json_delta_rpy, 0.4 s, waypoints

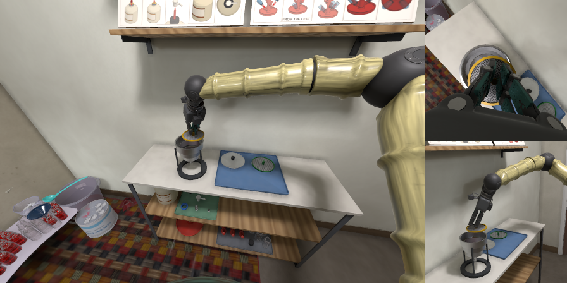R 702 223 265, 36 26 -90, 58 -82 -1, 12. Camera 137 17 595, 81 16 -56, 19 -98 0

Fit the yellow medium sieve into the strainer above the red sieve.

{"arm": {"position": {"x": 3.2, "y": 26.1, "z": -12.4}, "rotation": {"roll": 0.3, "pitch": -0.4, "yaw": 0.8}, "grip": 0.00}}
